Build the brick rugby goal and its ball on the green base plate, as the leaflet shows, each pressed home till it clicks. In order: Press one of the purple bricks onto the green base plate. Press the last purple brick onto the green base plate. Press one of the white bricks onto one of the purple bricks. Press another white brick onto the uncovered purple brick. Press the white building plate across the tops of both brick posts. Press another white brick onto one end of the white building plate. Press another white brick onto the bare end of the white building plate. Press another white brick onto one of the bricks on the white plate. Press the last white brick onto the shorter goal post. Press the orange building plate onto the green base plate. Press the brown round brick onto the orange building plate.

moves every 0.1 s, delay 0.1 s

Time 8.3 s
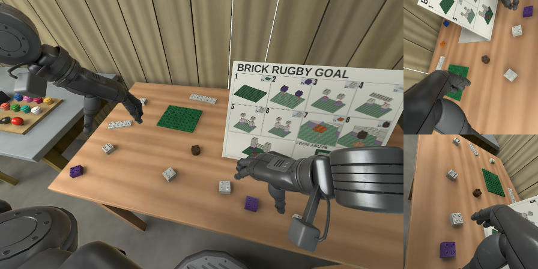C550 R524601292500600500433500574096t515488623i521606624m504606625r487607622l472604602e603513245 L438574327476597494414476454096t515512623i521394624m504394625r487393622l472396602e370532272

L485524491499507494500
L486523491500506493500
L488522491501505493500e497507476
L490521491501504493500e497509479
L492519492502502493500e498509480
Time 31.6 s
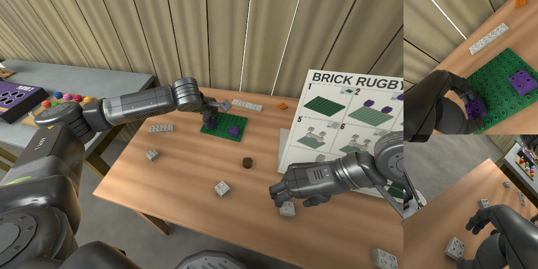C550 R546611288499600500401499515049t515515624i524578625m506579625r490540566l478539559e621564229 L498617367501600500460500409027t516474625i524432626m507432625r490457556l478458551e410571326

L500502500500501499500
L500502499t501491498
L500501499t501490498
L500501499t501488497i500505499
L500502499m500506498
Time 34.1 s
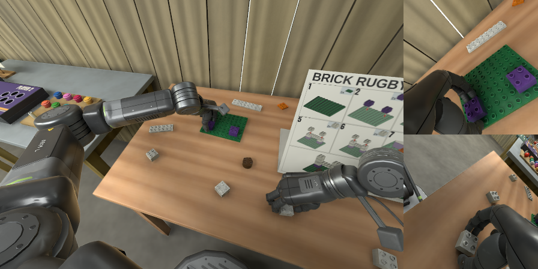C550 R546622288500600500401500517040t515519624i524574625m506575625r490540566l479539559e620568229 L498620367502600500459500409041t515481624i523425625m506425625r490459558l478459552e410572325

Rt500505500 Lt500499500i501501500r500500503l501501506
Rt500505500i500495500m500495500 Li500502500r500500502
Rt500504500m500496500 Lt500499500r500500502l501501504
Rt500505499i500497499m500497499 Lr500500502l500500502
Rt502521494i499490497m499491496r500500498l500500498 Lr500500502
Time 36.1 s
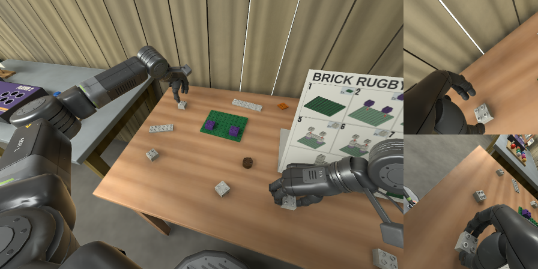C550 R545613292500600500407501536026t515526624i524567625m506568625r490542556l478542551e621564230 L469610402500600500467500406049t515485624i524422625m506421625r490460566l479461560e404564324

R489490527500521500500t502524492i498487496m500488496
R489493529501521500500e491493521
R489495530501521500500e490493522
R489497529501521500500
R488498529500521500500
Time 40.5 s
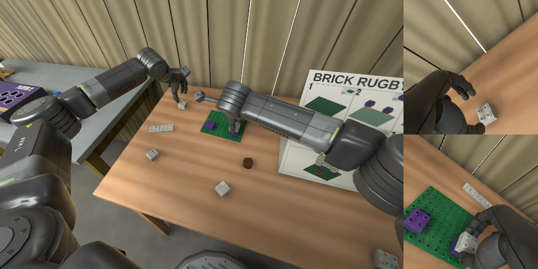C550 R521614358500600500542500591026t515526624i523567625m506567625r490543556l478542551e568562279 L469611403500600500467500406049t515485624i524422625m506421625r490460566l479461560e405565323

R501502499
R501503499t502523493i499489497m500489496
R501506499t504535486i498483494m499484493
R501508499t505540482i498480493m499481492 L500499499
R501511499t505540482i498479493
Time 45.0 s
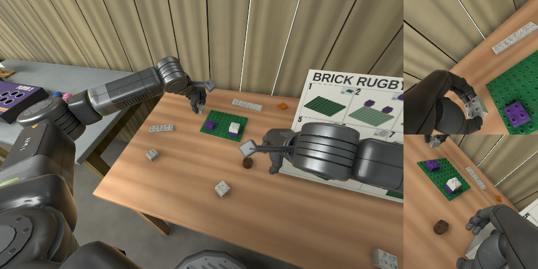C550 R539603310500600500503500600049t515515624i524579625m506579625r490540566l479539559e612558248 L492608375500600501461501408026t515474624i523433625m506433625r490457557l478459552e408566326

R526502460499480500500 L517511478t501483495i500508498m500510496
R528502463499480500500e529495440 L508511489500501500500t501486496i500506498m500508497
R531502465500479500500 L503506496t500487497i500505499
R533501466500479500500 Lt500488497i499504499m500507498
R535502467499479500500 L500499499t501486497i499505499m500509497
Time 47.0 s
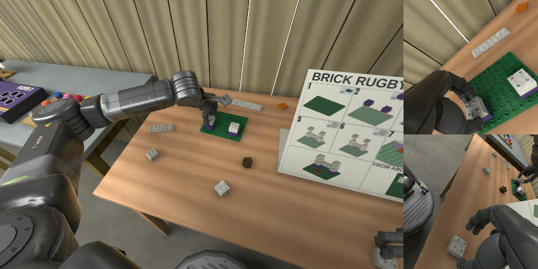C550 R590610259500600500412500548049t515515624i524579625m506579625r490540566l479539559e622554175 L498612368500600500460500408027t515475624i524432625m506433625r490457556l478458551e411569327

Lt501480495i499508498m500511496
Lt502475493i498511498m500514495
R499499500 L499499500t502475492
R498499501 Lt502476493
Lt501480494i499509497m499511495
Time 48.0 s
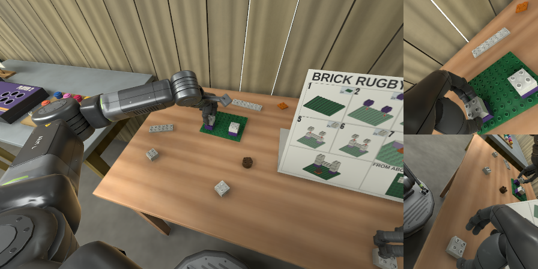C550 R589610259500600500412500547049t515515624i524579625m506579625r490540566l479539559e622554175 L498612368500600500460500408027t515475624i524432625m506434625r490457556l478458551e410569327

L498501501501502501500t500487497
L498502501501503501500t500484496i499506499m500509497
Lt501483495
L499501499i499507498m500510496
L499502499t501483496
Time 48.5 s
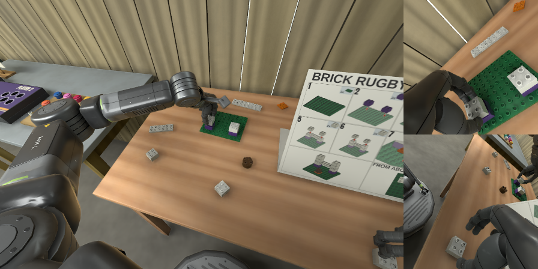C550 R589610259500600500412500547049t515515624i524579625m506579625r490540566l479539559e622554175 L498613368499600501457500410027t515475624i524432625m507433626r490457556l478458551e410569327

Lt501484496i499506498
L499501500t501483495i499506498m499510496
L499502500t501480494i499507498m499510496
L499504500t502476493i499509498m499513495
L499507499t503464485i498516495m499518492l500501501
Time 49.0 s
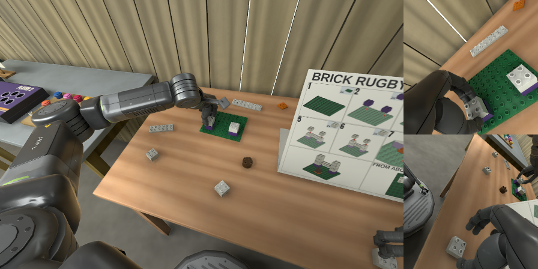C550 R589610259500600500412500548049t515515624i524579625m506579625r490540566l479539559e622555175 L498614368499600501457501410026t515475624i523433625m506434625r490457556l478458551e410569327

L499509499t504459482i498518494m499520490
L499512499m499520491
L499514500l501500500
L499515500i498519494
hold
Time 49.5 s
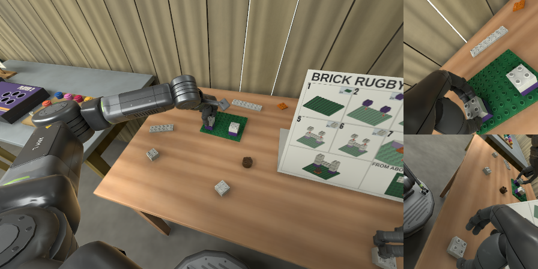C549 R589610260500600500412500548049t515515624i524579625m506579625r490540566l479539559e622555176 L498615369500600502457502410025t515474624i523434625m506434624r490457556l478459552e410570327

hold
L499506500t503468488i498514496m499515494
L499495500t501489498i499505499m500505499
L499492499t500499500i500501500m500501500
L499491499t500499500i500501500
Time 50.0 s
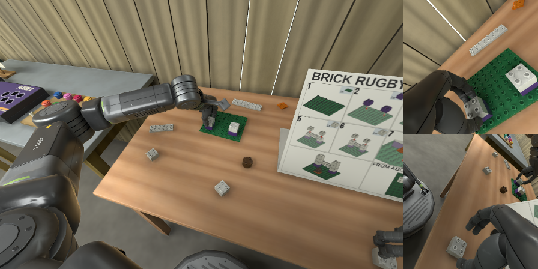C550 R589610259500600500412500547049t515515624i524579625m506579625r490540566l479539559e622554175 L497615368499600501457500410027t515475624i524433625m507434625r490457556l478459551e410569326

L499493499
hold
Lt500495499i500501500m499500500r500503510l501502508
Lt501489498i499503499m500503499r500502508l501502507
Lt501482496i499507498m500506498r500501504l500501504
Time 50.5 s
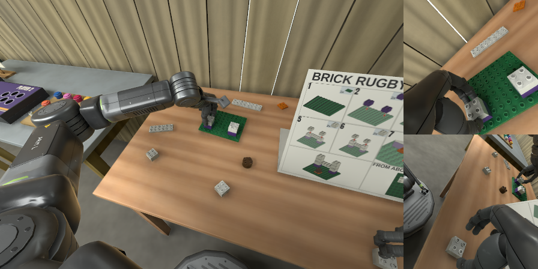C550 R589610259500600500412500548049t515515624i524579625m506579625r490540566l479539559e622554175 L497613368499600501457500410029t515477625i524433625m506433625r490459561l479460555e410569326

Lt502477494i499510497m500510496r500500497l500500498
Lr500500497
L500498499t502480494r500500497l501499498
L499495499t501481495m499509497r500499497l501499498
L499494500t501482495i498509498l501499498
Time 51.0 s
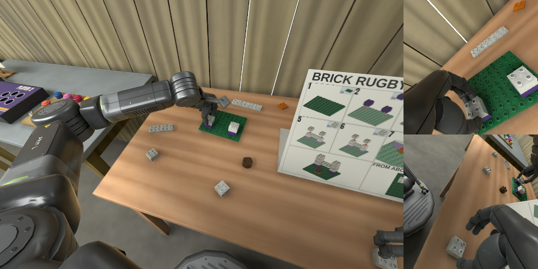C550 R589610259500600500412500548049t515515624i524579625m506579625r490540566l479539559e622554175 L498613368499600501457500410026t515475625i524433625m507433625r490460561l479460555e410569326

Lt501483495r500499497l500500498
L499500499t502484496i499508498m500508498l500500498
L499501499t502485496
L499502499t501485496m500507498r500499499l500499499
L499502499t501486496i499507498l500499499
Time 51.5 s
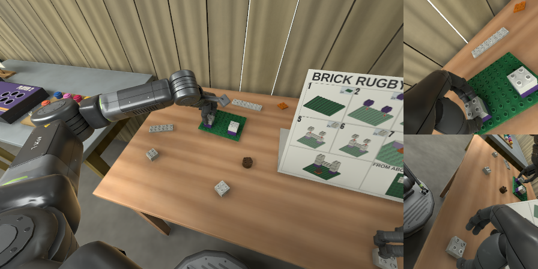C550 R589610259500600500412500548049t515515624i524579625m506579625r490540566l479539559e622554175 L497612368499600501457500410027t515475625i524433625m507433625r490458557l479459552e410569326

L499504499t502477493i498511497m499511496l500499500
L499505500t504464486i498518494m499517492
L499506500t505459482i497521493m499520491
L499507499t505459482
L499506499r499499499l500500499
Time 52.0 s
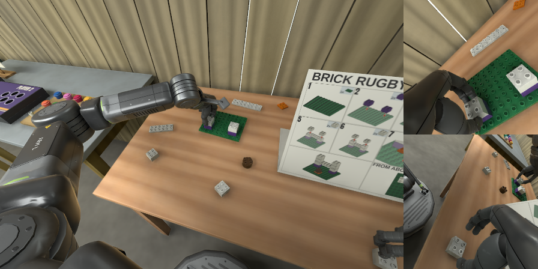C550 R589610259500600500412500548049t515515624i524579625m506579625r490540566l479539559e622555175 L497615369499600501457501410025t515474624i524434625m507434625r490458557l478458552e410570326

Lt505458481
L499504499499499500500m498520491
hold
hold
L499506499
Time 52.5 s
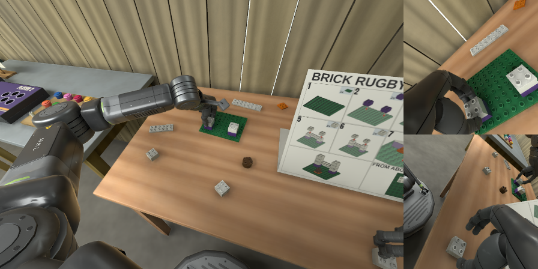C550 R589610259500600500412500548049t515515624i524579625m506579625r490540566l479539559e622555175 L497615369500600501457501410025t514474624i523434625m505434625r489457556l478458551e410570326

L499508499
hold
L498508500
L498508500499500501500
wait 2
L498503500
L498499500t504468488i499515495m500515494
L499499500t501489497i500506498m500506498e500495501
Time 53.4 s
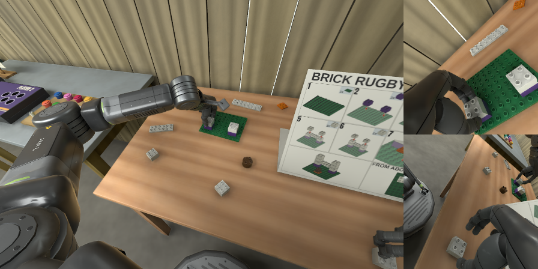C550 R589610259500600500412500547049t515515624i524579625m506579625r490540566l479539559e622555175 L497615369499600501457501410025t514474624i523434625m506434625r489457556l478458551e410570326

L499499499t500501500i500499500m500499500
Lt500501500
Lt500501500i499498500m500498500
Lt500501500i500498500m500498500
Lt500505500i500494500m500494500r500501501l500501501
Lt501506499i501493500m500493500r500501502
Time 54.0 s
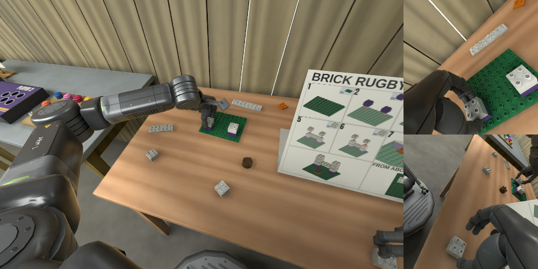C550 R589610259500600500412500548049t515515624i524579625m506579625r490540566l479539559e622555175 L497615368499600501458500409031t514478625i522432625m506432625r489457556l478458551e410569326

Lt501503500i501496500m500496500r500502506l501502505
Lr500501504l501501503
L499497500t500502500i500497500m501497500r501502504l501501506
L499489500t500505500i500494500m501494500r500501505
L499479500l501501504
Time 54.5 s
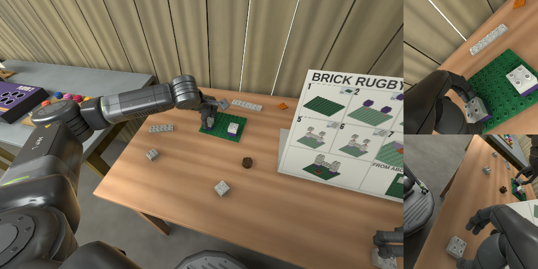C550 R589610259500600500412500548049t515515624i524579625m506579625r490540566l479539559e622555175 L497615368499600501457500410043t515482624i524425625m506425625r490460561l478461556e410569326

L500472499m500496500r500499503l500500502
L500472498r500500502
L500481499r500500501
Ll501500500
hold
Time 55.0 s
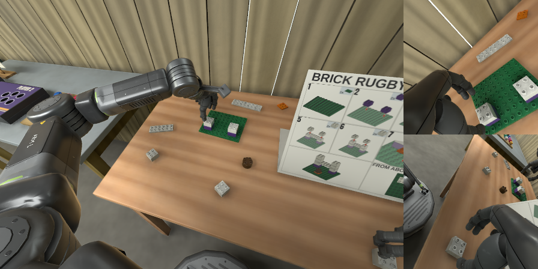C550 R589611259500600500412500548049t515515624i524579625m506579625r490540566l479539559e622555175 L497604368499600501457500410052t515487624i524420625m506420625r490460566l478461559e410566327

L499499499
hold
Lt500501500i500498500m500501500
Lt500506501i498492502m499510497
L499499500t500515501i495483501m499529479
Lt500521499i494480499m499535460
Lt501519498i494483497m500524460
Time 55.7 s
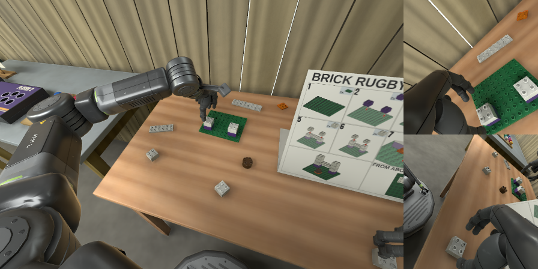C550 R589611259500600500412500548049t515515624i524579625m506579625r490540566l479539559e622555175 L497604368499600501457500409058t515496625i521408627m506440614r490460566l479461559e410566327

Li498490498m501509470
Lt500506499i497496499m501503489
Lm500501494
Lm500500497
L501500500t500494501i500504501
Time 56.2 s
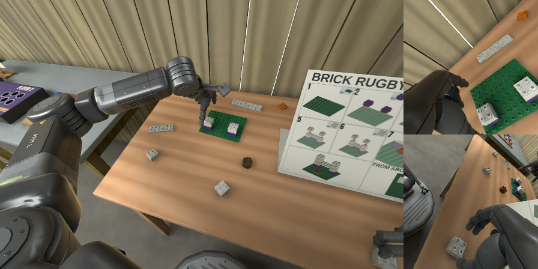C550 R589611259500600500412500548049t515515624i524579625m506579625r490540566l479539559e622555175 L497604369499600501457500409071t515512623i516395624m506457577r490460566l479461559e410566327

L505500503t500489501i500509501
L509501506t500485502i500512501
L512502509t500488501
L515503511
L518503513500501500500t500499497i500505491
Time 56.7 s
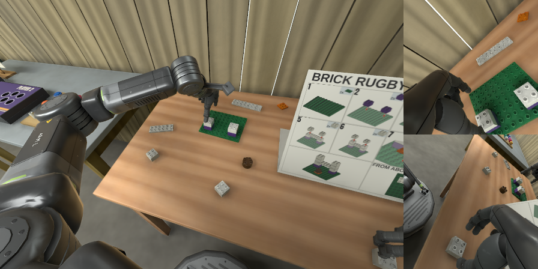C550 R589611259500600500412500548049t515515624i524579625m506579625r490540566l479539559e622555175 L501605371499600500458500409048t515496626i515410626m506456575r490460566l479461559e416567330

L520503515t500496494i500509486
L522504516t501491487i501511483
L524505517501501499500t501489484i501506490
L524505517t501491487i501503495e526500507
L524504518500501500500t500496493i500502498
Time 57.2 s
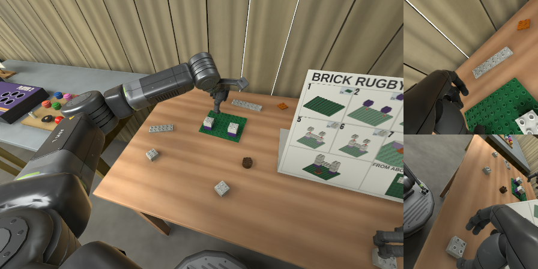C550 R589611259500600500412500548049t515515624i524579625m506579625r490540566l479539559e622555175 L512608379499600500456500410033t516487614i516422609m506456575r490460566l479461559e426569333

L524504518500501500500t499499500i500502499m500500499
L524505517500502499500t500490497i501510496m500500497r500499498l500500498
L524505518t500499499i500500499m500501500r500499500l500500501
L524504517i500498500m500500501r500500501l500500501
L523505517501501500500t500505500l500500501
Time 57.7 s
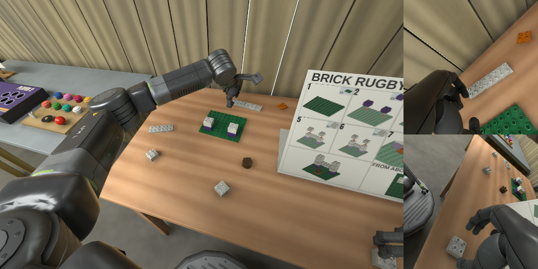C550 R589611259500600500412500548049t515515624i524579625m506579625r490540566l479539559e622555175 L524611388500600500454500411020t516478606i517429606m506456573r490459565l479461558e440569335

L522505516
L519505515
L516505512500501499500
L513506510
L509506507
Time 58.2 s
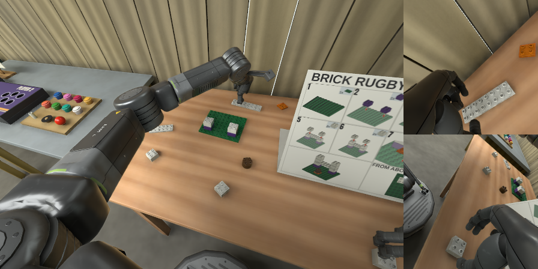C550 R589611259500600500412500548049t515515624i524579625m506579625r490540566l479539559e622555175 L535614396499600500453499412027t516482606i516424607m506456575r490460566l479461560e455569335

L505506504
L501505502
hold
hold
hold
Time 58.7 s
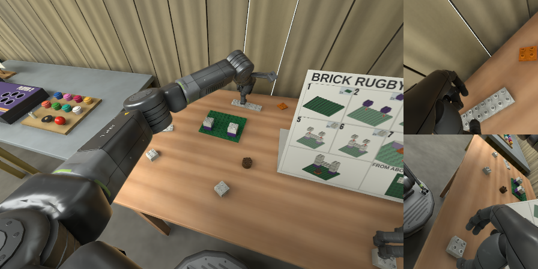C550 R589611259500600500412500548049t515515624i524579625m506579625r490540566l479539559e622554175 L538617398500600500452500412027t516482606i516424607m506456575r490460566l479461560e460570334

L499507499
L499515500
L500521500
L500519500
L499517500e503505499
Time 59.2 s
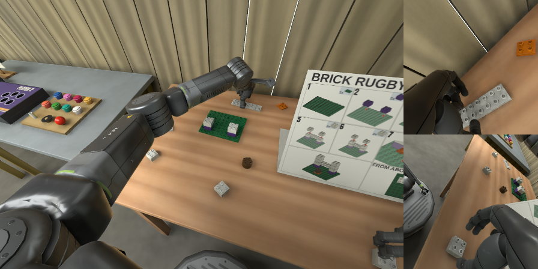C550 R589611259500600500412500548049t515515624i524579625m506579625r490540566l479539559e622555175 L539624398500600500452500412027t516482606i516424607m506456575r490460566l479461560e461573333

L499512500
L499505500
hold
Lt500498500i500502501
Lt500495500i500504501
hold
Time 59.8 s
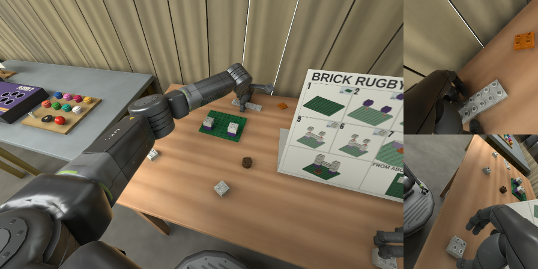C550 R589610259500600500412500548049t515515624i524579625m506579625r490540566l479539559e622554175 L539627398500600500452500412026t516482606i516424607m506456575r490460566l479461560e461574333

Li501505500
Li501505500
Li501505500
Lt500499500i500504501
Lt501497500i500504501
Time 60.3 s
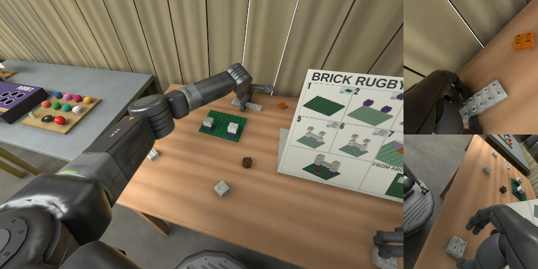C550 R589610259500600500412500548049t515515624i524579625m506579625r490540566l479539559e622554175 L539627398500600500452500412019t516477606i517431607m506456575r490460566l479461560e461574333

Lt501496500i500504501
Lt501500500i500501500r500500499
Lt500499499i500502499m500500497r500500497l500500498
L498499499
L498496499t500497499i501503499m500500497r500500497l501500497
L499492500m500500497r500500497
L499487500m500500497l501499498
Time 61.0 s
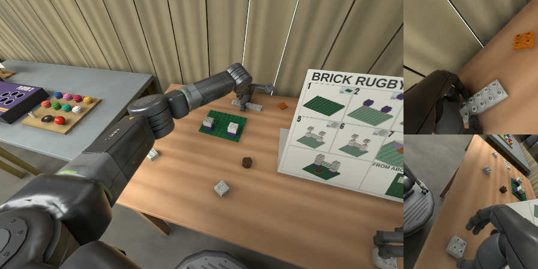C550 R589610259500600500412500548049t515515624i524579625m506579625r490540566l479539559e622554175 L539627398500600500452500412016t517476606i517433607m506456572r490460564l478461558e461574333

L497481497i500503499m500500497r500499498l500499498
L493477493r500499498
L484476483500499500500
L474477471500498499500
L465480462499498499500e448497501
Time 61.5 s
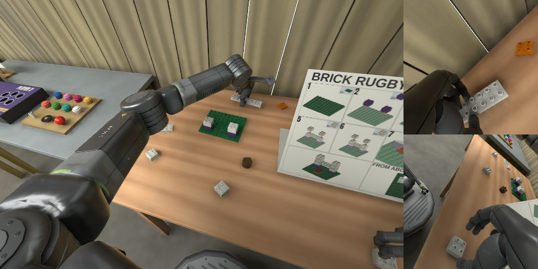C550 R589610259500600500412500548049t515515624i524579625m506579625r490540566l479539559e622554175 L535617394500600500453500412016t517475606i517433607m506456568r490459560l479460555e450571335

L461483458499498499500e447496498
L461487456499497499500e450497495
L462489456498497499500e453498492
L464491459498498499500e458497490
L467494463
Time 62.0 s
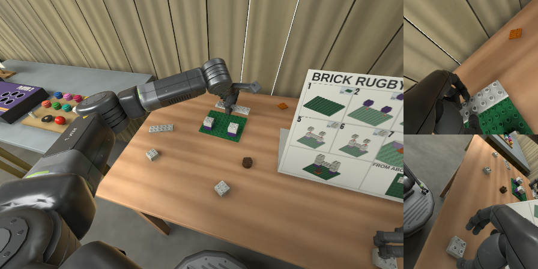C550 R589611259500600500412500548049t515515624i524579625m506579625r490540566l479539559e622554175 L516609373503600500457501410016t517475606i517433607m506456568r490459560l479460555e425569332

L476503474499499500500
L486510485
L494509493
hold
hold
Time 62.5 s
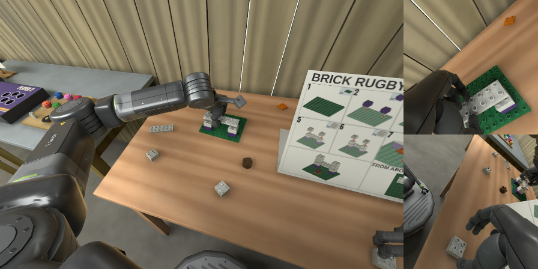C550 R589611259500600500412500548049t515515624i524579625m506579625r490540566l479539559e622555175 L508612364503600499458500409016t517475606i517433607m506456568r490459560l479460555e418571330

hold
L499501499499500499500
L499503499499501498500t499499499i501504499m500500499
L499505499
L499504499500501499500
L499503499
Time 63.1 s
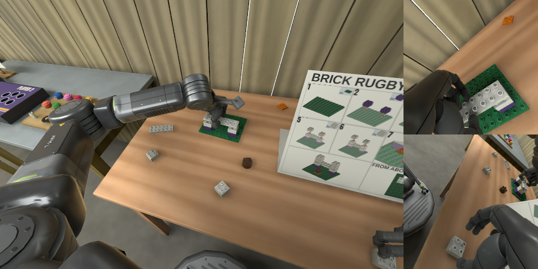C550 R589611259500600500412500548049t515515624i524579625m506579625r490540566l479539559e622555175 L508614363505600498458500409016t517475606i518433608m506456567r490459560l479460555e417572329

L499502499
L499502499
hold
L499501500
L499502500
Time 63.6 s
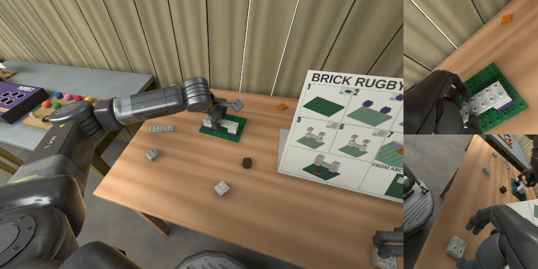C550 R589611259500600500412500548049t515515624i524579625m506579625r490540566l479539559e622555175 L508615363505600498457500410016t517475606i518433608m506456567r490459560l479460555e416572329

L499503500
L499503499
hold
hold
hold
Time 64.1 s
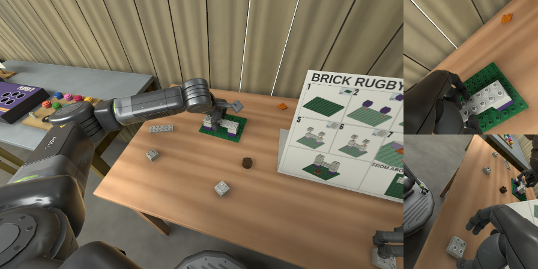C550 R589611260500600500412500548049t515515624i524579625m506579625r490540566l479539559e622555175 L508616364505600498457500410015t517475606i518433607m506456567r490459560l479460555e416572329

L499500499
L499498499
L499495499
L500494499
L500495500
hold
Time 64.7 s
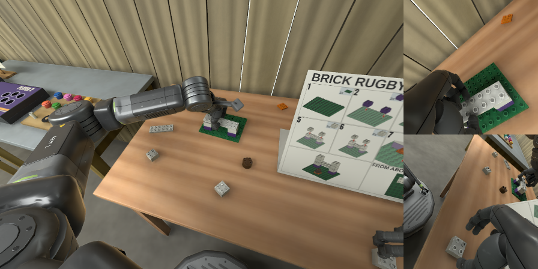C550 R589611259500600500412500548049t515515624i524579625m506579625r490540566l479539559e622555175 L508614363505600498457500410015t517475606i518433608m506456567r490459560l479460555e416572329

hold
hold
L499499500496498501500
L499499500491497502500
L500498501490496502500
L500498501491497502500
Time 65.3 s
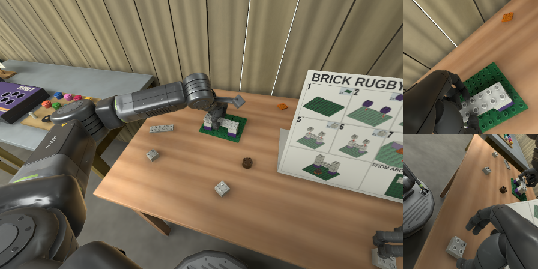C550 R589611259500600500412500548049t515515624i524579625m506579625r490540566l479539559e622555175 L508614363503599490460492409015t517475606i518433608m506456567r490459560l479460555e419571330

L500499500493498502500
L499499500496498501500
L499500499498499500500
L499501499
L499502500500500500500
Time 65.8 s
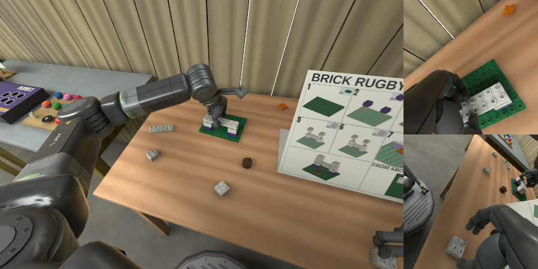C550 R589611259500600500412500548049t515515624i524579625m506579625r490540566l479539559e622555175 L508614363502598481463483409015t517475606i518433608m506456567r490459560l479460555e421571331

L499502500
hold
L500502499
L499503499
L499504499
